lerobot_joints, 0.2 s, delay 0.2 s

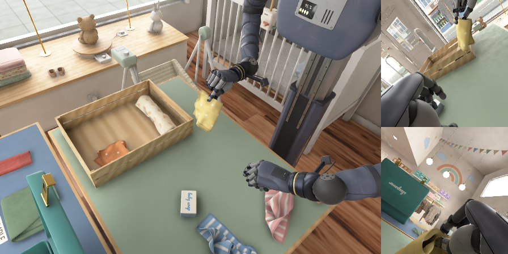R joints -38 29 -32 120 -109 -43 114, 341 -159 1002, 81 2 -59, 59 2 81, 0, tips 16 38 125, 19 53 126, 7 45 62, -10 43 56, -22 42 51. L joints 19 49 -51 95 -72 37 103, 426 136 919, 9 -36 -93, -24 90 -37, 29, tips 15 -16 124, 15 -78 125, 6 -44 74, -10 -40 65, -21 -39 60. Torso joints 878. Base. Camera 872 328 1604, -46 -51 -72, -76 65 3
{"right_j1.pos": -37.6, "right_j2.pos": 28.7, "right_j3.pos": -31.7, "right_j4.pos": 120.4, "right_j5.pos": -108.6, "right_j6.pos": -43.1, "right_j7.pos": 114.2, "right_grip.pos": 0, "right_thumb_x.pos": 15.7, "right_thumb_y.pos": 37.9, "right_thumb_z.pos": 125.4, "right_index_x.pos": 18.7, "right_index_y.pos": 52.7, "right_index_z.pos": 126.2, "right_middle_x.pos": 6.6, "right_middle_y.pos": 44.8, "right_middle_z.pos": 62.4, "right_ring_x.pos": -9.9, "right_ring_y.pos": 42.8, "right_ring_z.pos": 55.9, "right_little_x.pos": -21.8, "right_little_y.pos": 41.7, "right_little_z.pos": 50.5, "left_j1.pos": 18.7, "left_j2.pos": 49.4, "left_j3.pos": -50.9, "left_j4.pos": 95.0, "left_j5.pos": -71.7, "left_j6.pos": 37.5, "left_j7.pos": 102.6, "left_grip.pos": 31, "left_thumb_x.pos": 15.1, "left_thumb_y.pos": -16.2, "left_thumb_z.pos": 124.4, "left_index_x.pos": 14.9, "left_index_y.pos": -77.6, "left_index_z.pos": 125.1, "left_middle_x.pos": 6.4, "left_middle_y.pos": -43.6, "left_middle_z.pos": 74.4, "left_ring_x.pos": -9.6, "left_ring_y.pos": -40.5, "left_ring_z.pos": 65.5, "left_little_x.pos": -21.4, "left_little_y.pos": -39.1, "left_little_z.pos": 59.9, "t1.pos": 877.9, "forward.pos": 0.0, "left.pos": 0.0, "turn_left.pos": 0.0}

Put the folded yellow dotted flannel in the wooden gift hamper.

{"right_j1.pos": -40.6, "right_j2.pos": 23.2, "right_j3.pos": -23.3, "right_j4.pos": 121.5, "right_j5.pos": -112.4, "right_j6.pos": -34.2, "right_j7.pos": 117.1, "right_grip.pos": 0, "right_thumb_x.pos": 16.3, "right_thumb_y.pos": 57.7, "right_thumb_z.pos": 118.4, "right_index_x.pos": 19.6, "right_index_y.pos": 32.8, "right_index_z.pos": 117.4, "right_middle_x.pos": 6.6, "right_middle_y.pos": 44.9, "right_middle_z.pos": 62.3, "right_ring_x.pos": -10.3, "right_ring_y.pos": 42.3, "right_ring_z.pos": 56.0, "right_little_x.pos": -21.4, "right_little_y.pos": 41.7, "right_little_z.pos": 50.5, "left_j1.pos": 18.7, "left_j2.pos": 49.2, "left_j3.pos": -50.9, "left_j4.pos": 94.9, "left_j5.pos": -71.8, "left_j6.pos": 37.5, "left_j7.pos": 102.7, "left_grip.pos": 31, "left_thumb_x.pos": 15.0, "left_thumb_y.pos": -15.2, "left_thumb_z.pos": 124.3, "left_index_x.pos": 15.1, "left_index_y.pos": -76.9, "left_index_z.pos": 125.3, "left_middle_x.pos": 6.5, "left_middle_y.pos": -43.7, "left_middle_z.pos": 74.5, "left_ring_x.pos": -9.6, "left_ring_y.pos": -40.5, "left_ring_z.pos": 65.6, "left_little_x.pos": -21.2, "left_little_y.pos": -39.1, "left_little_z.pos": 60.0, "t1.pos": 878.0, "forward.pos": -0.1, "left.pos": 0.0, "turn_left.pos": 0.0}
